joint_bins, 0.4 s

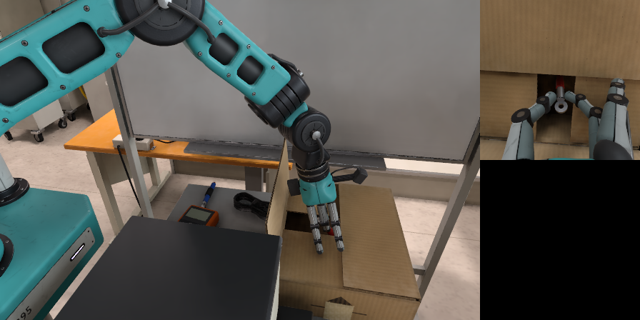R joints -35 60 82 8 24 114, 553 322 802, 26 3 -96, 12 -99 0, 11, tips 0 -13 122, 19 75 118, 0 13 123, -19 75 118. Camera 509 -192 1270, -21 82 -53, 97 23 -4

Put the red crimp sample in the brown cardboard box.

127 118 132 129 135 126 45 128 123 128 128 130 127 128 133 128 128 129 127
